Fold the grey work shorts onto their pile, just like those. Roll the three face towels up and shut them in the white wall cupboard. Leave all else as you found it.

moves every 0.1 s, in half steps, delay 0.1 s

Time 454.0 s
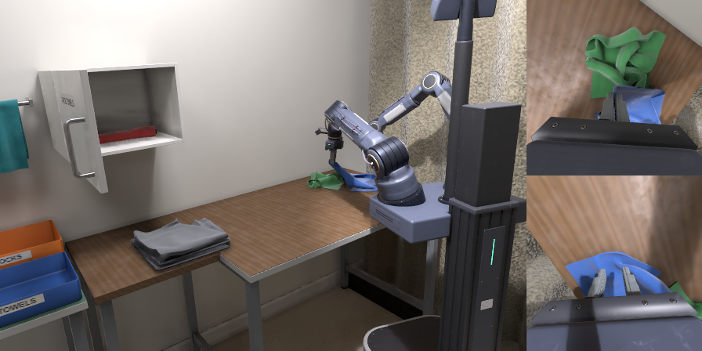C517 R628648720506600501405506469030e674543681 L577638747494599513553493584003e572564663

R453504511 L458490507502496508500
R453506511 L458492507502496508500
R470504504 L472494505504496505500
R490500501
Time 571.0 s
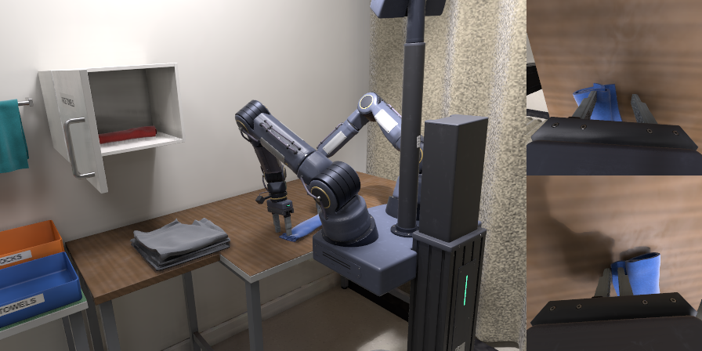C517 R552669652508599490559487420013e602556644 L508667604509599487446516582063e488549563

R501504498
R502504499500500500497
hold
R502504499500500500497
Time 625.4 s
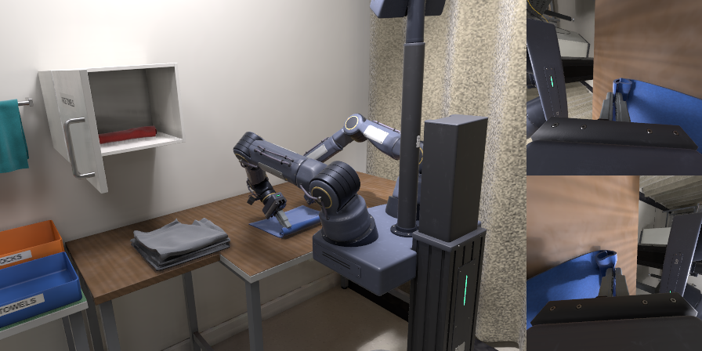C517 R557661636548560436537420452004e586583645 L513661602549560437463580547005e485581576

R493506512 L491506511
R491510513502500501500 L491512511501500502500
R490514515507500504500 L489514513508500506500
R488516518513500509500 L488516516513500509500
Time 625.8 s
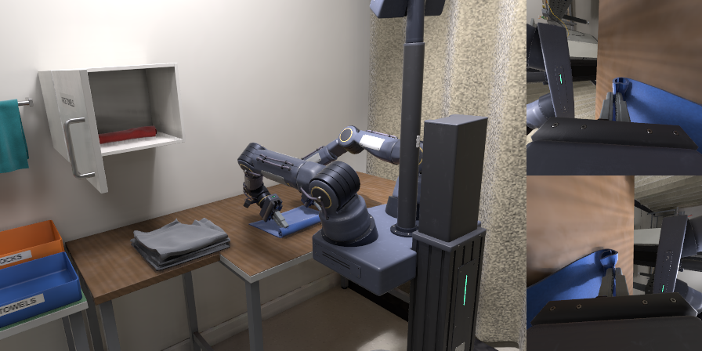C517 R555663639550556434534417456004e582588643 L511663605551556434465583544005e487586578

R490516515516500512500 L488514516516500512500
R494508510513500509500 L492508510511500509500
R499502502
hold
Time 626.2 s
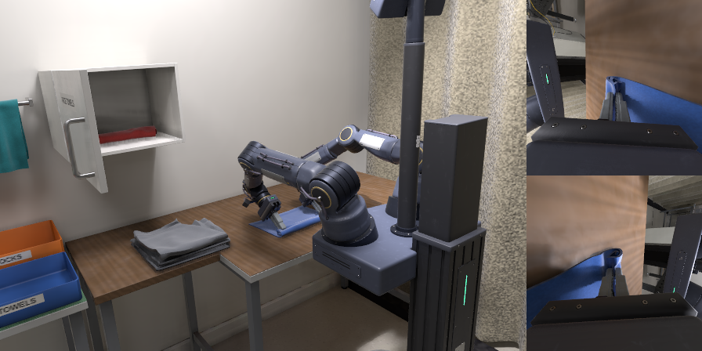C517 R553665642546564439539423449004e583586643 L509665608547564439460577550005e487584578

hold
hold
R502500499500500500512 L501500498
hold
hold
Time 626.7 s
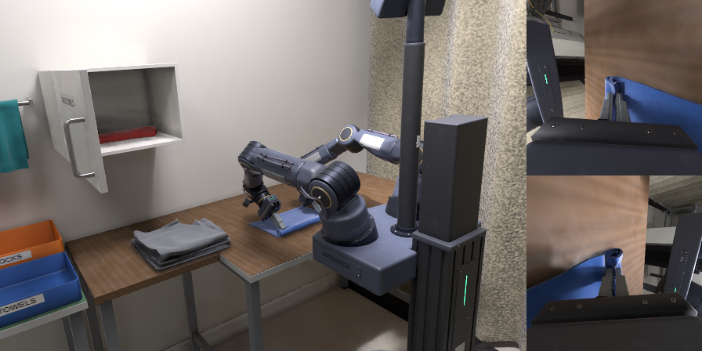C517 R553665642546564439539423449004e583587643 L508665608547564439460577550005e487584578

hold
hold
hold
R501500498
R505496495
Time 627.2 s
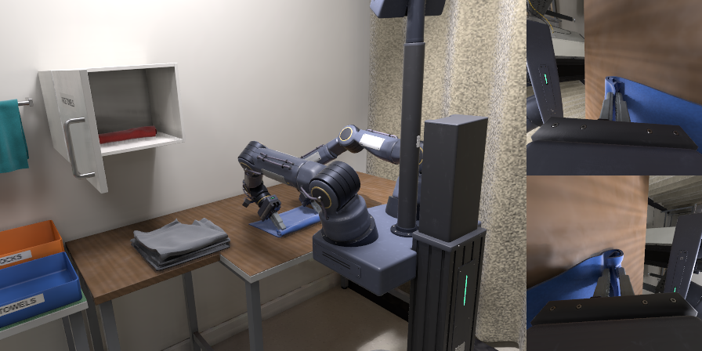C517 R553665642547564439539423449016e583586643 L508665608547564439460577550005e487584578

R506492492
hold
hold
R501498498
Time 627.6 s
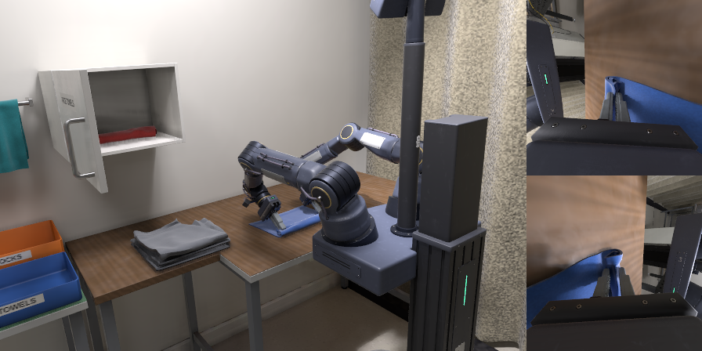C517 R553664641547564439539423449016e584585644 L508665608547564439460577550005e487584578

R500498500502500501500
R491492511508500506500
R483486523516500512500
R485482521523500517500
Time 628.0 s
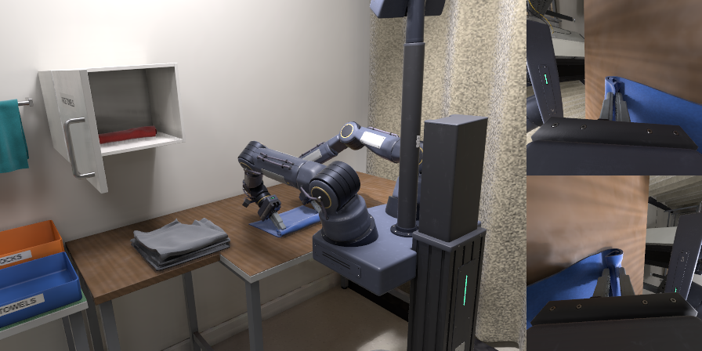C517 R552663644544569442542428445016e584582644 L508665608547564439460577550005e487584578

R494480510526500518500
R498474501526500520500
R501472498527500522500
R503474495529500521500
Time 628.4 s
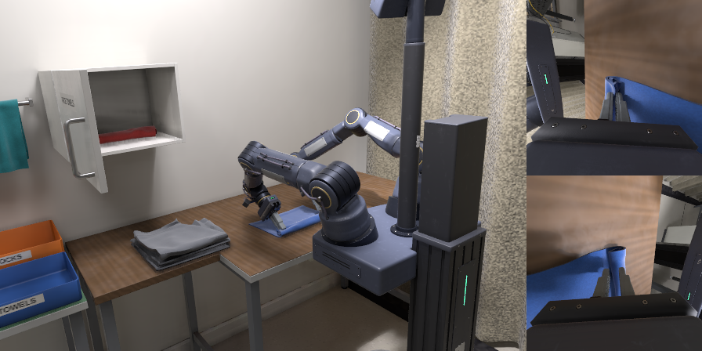C517 R551659645533584457551446433016e591566643 L508665608547564439461577550005e487584578

R504480493529500521514e545432490
R506488492529500521500
R506496492529500521500
R508500492529500521500
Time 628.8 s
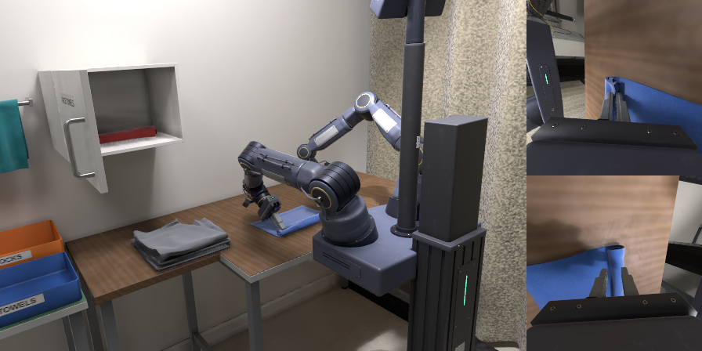C517 R552656644519595475558469425030e600552641 L508665608547564439460577550005e487584578

R509502489529500521500
R511500487529500521500
R510500485527500522500
R510500485527500522500
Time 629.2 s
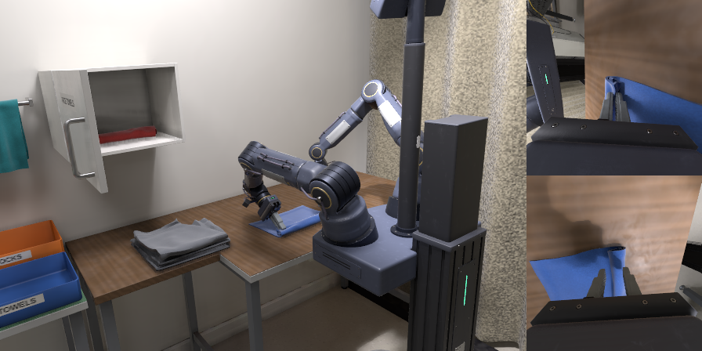C517 R553657642504600495561494421030e605541635 L508665608547564439461577550005e487584578

R512502482526500520500
R508500485516500512500
R502498493505500505500
hold
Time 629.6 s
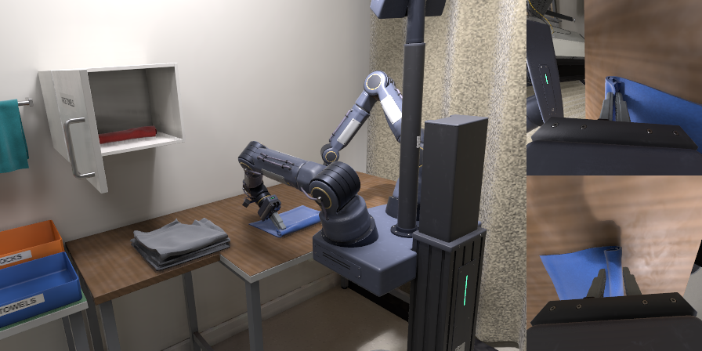C517 R555657639494600507561509421030e604535630 L508665608547564439460577550005e487585578

hold
R505510495502500501497
R508518490505500503500
R508524490507500502500
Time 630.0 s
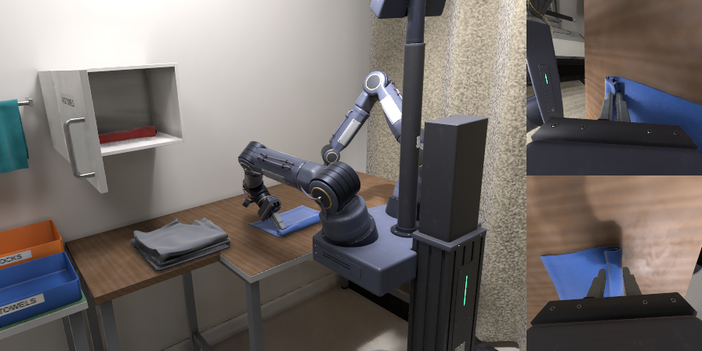C517 R556659639493599508560511421027e603535629 L508665608547564439460577550005e487585578

R502522493505500503500
R501524496
R502526499
R501526502
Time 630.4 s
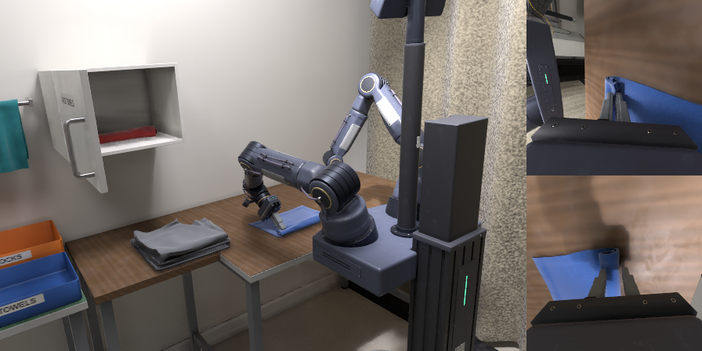C517 R556664638492599510560513421027e598537628 L508665608547564439460577550005e487585578

R498526501
R500516500
R501506498502500499497
R501500498502500501500
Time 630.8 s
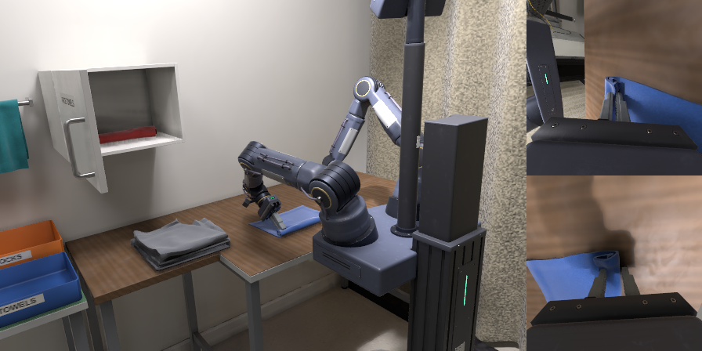C517 R555668639492599511560514421027e594539628 L508665608547564439460577550005e487584578

R501502498502500501500
R502500499503500503500
R503500497503500503497
hold
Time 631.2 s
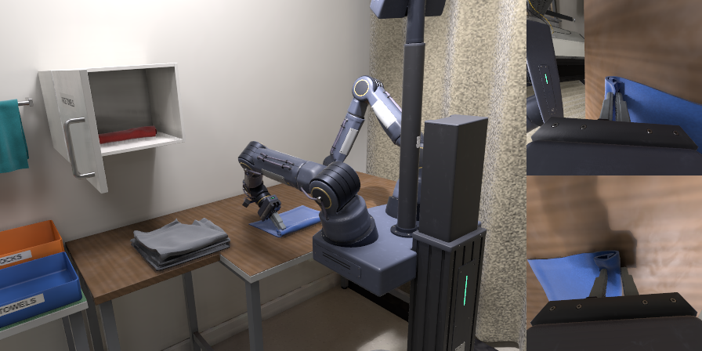C517 R555667639490599513560517422022e593538626 L508665608547564439460577550005e487585578

R503500497500500500497
hold
R501500498500500500497
hold
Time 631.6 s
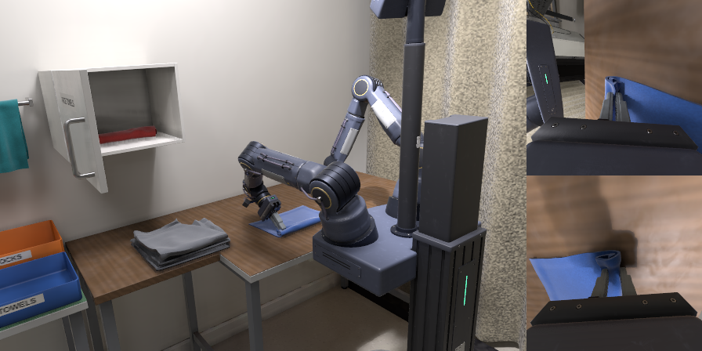C517 R555667639489598514560517422019e592537626 L508665608547564439460577550005e487585578

R503500497499500498497
hold
R504502499500500500497
hold
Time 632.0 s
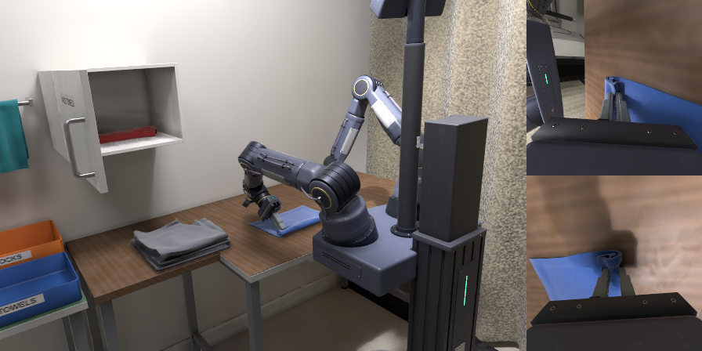C517 R555667638490599514560517422016e592537626 L508665608547564439460577550005e487585578

R501502498500500500497
L502500499500500500512
R501502498500500500497
hold
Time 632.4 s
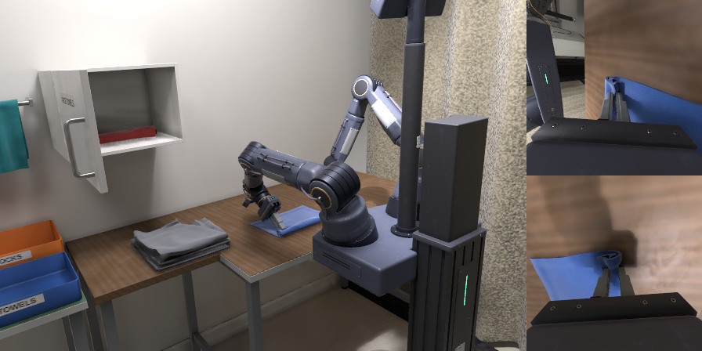C517 R555667638489598514560517422016e592537625 L509665608547564439461577550005e487585578

hold
hold
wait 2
L503496495
L504492493502500499500
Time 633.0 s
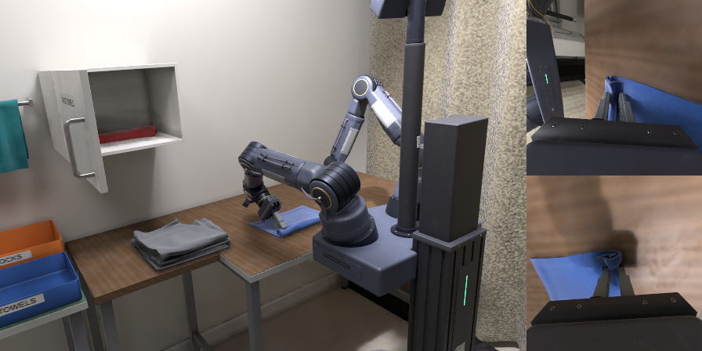C517 R555667638489598514560518422016e592537625 L509665608547564439461577550016e487584578

L504492493
hold
hold
L499498502502500501500
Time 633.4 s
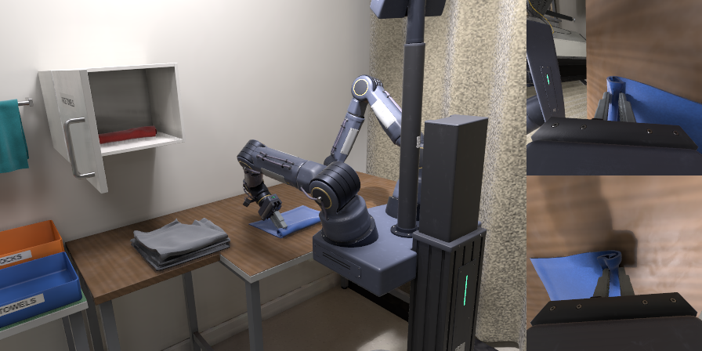C517 R555667638489598514560518422016e592537625 L509664607548564440461577550017e486583577

L491492513508500508500
L483486523516500512500
L487482520521500517500
L494480510526500518500
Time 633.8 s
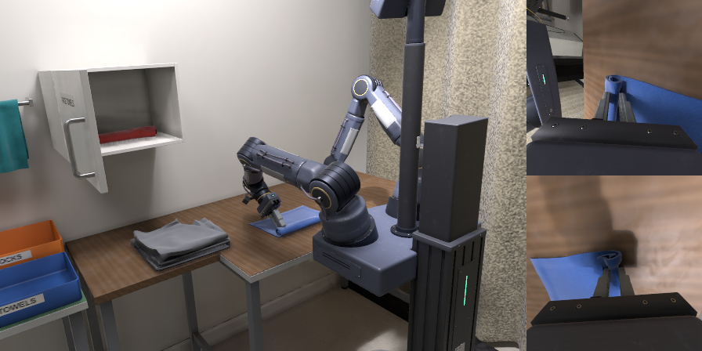C517 R555667638489598514560518422016e592537625 L507663610544571445456571556017e486577576

L498474501527500522500
L501472496527500522500
L505474495529500521500e495426458
L505480495529500521511e497436459
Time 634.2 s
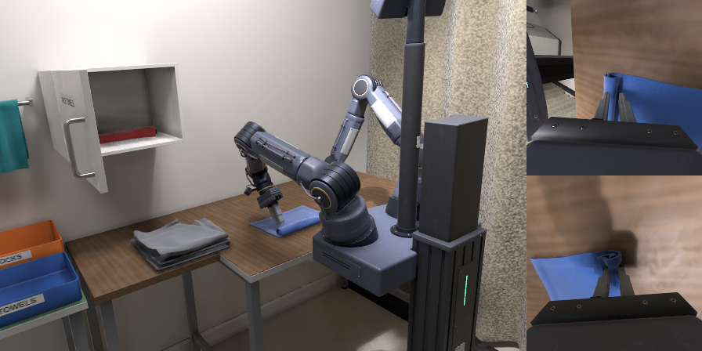C517 R555667638489598514560518422016e592537625 L506658611531586459447551568017e485561569

L504490493529500521500
R502502499499500498497 L506498492529500521500
L508500490527500522500
L509500489527500522500
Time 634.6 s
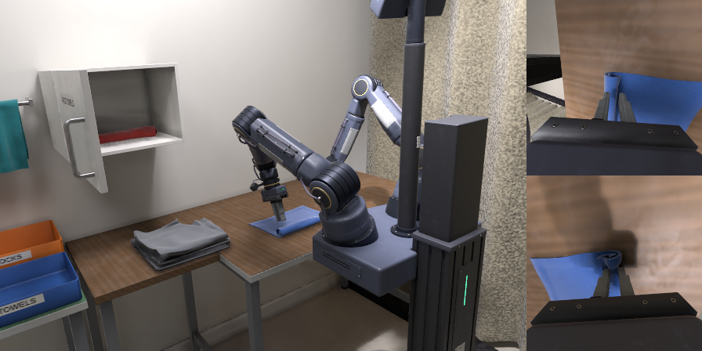C517 R555667639490599514560517422015e592537626 L507656609517596478441528576026e487549562

R503502497 L510500485529500521500
R503502497498500501497 L512502482529500521500
L514502482529500521500
R502502499500500500500 L516500481526500520500
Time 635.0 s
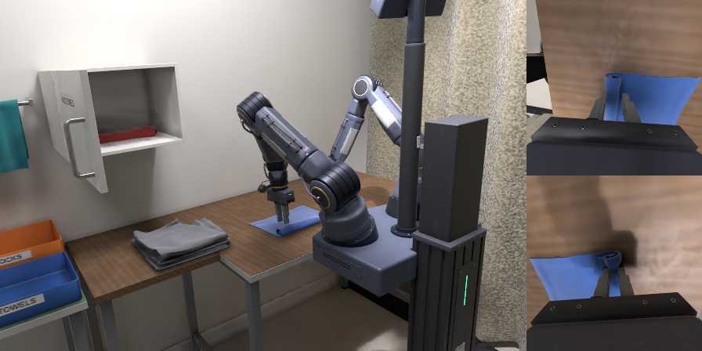C517 R555667638490599513560517422015e593538626 L509657606502600498439503579028e494538558

L511498487516500512500
L505498495
hold
hold
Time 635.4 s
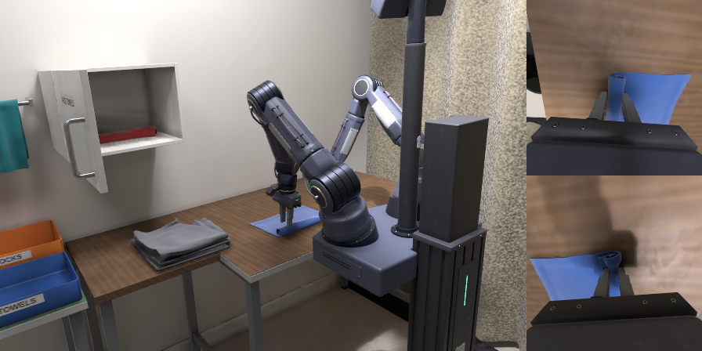C517 R555667639490599514560517422015e592538626 L511657604494600507439491578028e498535558

L502510499502500501500
L504520499505502505500
L504526499505502505500
L504524499505502503500
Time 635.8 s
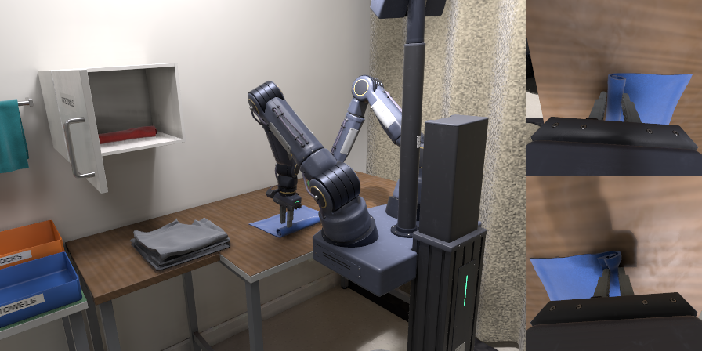C517 R555667639490599514560517422015e592538626 L511660604493599509440488579028e501535561

L502524499
L499526498
L498524501
L498524501
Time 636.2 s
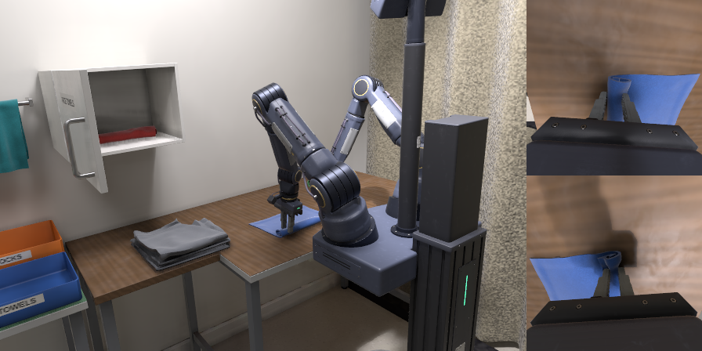C517 R555667639490599514560517422015e592538626 L511665605492599511440486579028e502538565

L501514502
L502506499500500500497
L500502500501500502500
L499502498502500501500
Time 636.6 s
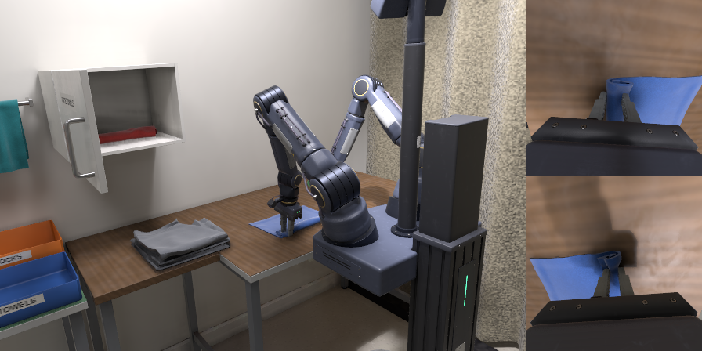C517 R555667638490599514560517422015e592538626 L511668605492599511440486579028e503539567

L501500498502500501500
L501500498502498501500
L501500498502500501497
L501500498502500501500
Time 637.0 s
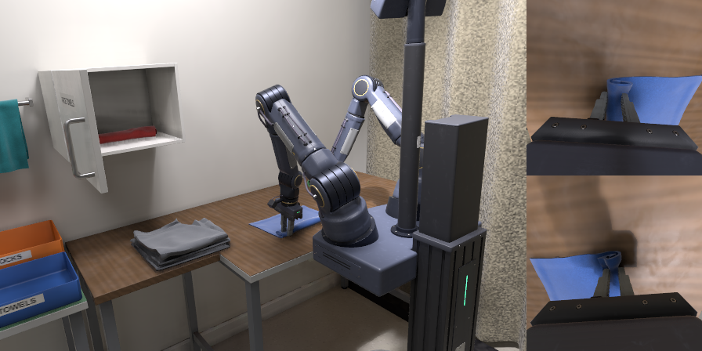C517 R555667639490599514560517422015e592538626 L511667605490599513440484578023e505538568

L501500498501500502497
hold
L499502498500500500497
hold
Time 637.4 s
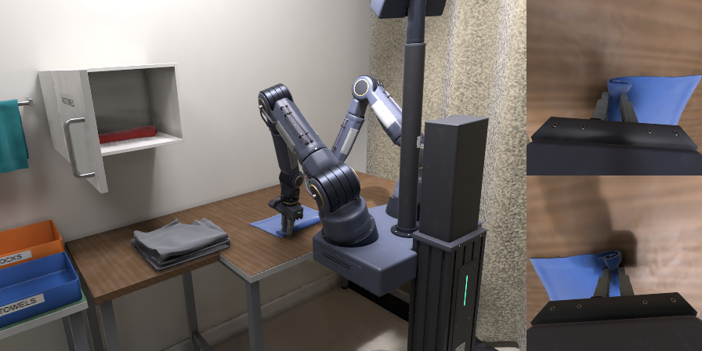C517 R555667639490599514560517422015e592538626 L511667605490598514440483578019e506538568

L499502498500500500497
hold
L501502498500500500497
hold
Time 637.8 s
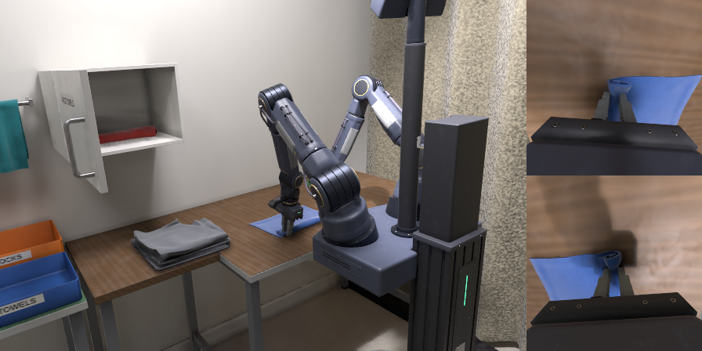C517 R555667639490599514560517422015e592538626 L511667605490598514440483578017e506537568

L499502498500500500497
hold
R503500497498500499500 L499502498498500501497
R505498495489500491500 L501496496488500493500
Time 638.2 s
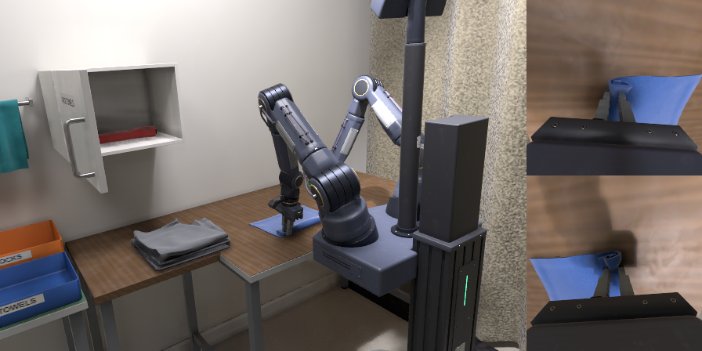C517 R555667638490599513560517422015e593538626 L511667605490599514440483578015e506538568

R508492492479500483497 L504492491477500485497
R509488489474502480500 L505490488472500481497
R509488489471502479497 L508488485471500479497
R509488489470500479497 L508488485471500477500
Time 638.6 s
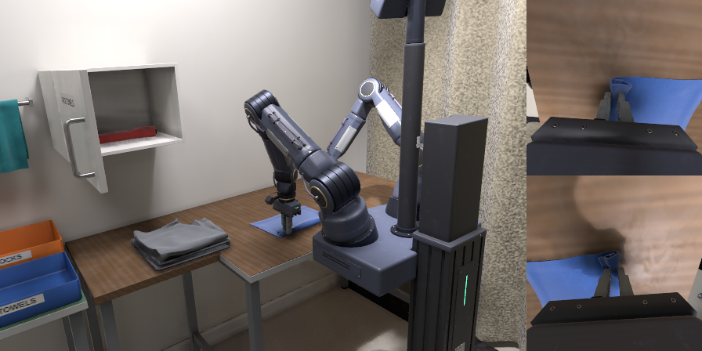C517 R557665637503600497560496420013e601543635 L512665603502600497439504579011e493544563

R508490490470500479497 L508490490471500479497
R506492492471500479497 L508492492471500479500
R506492492471500479500 L506492492471500479500
R504492493472500481497 L504492493471500479500
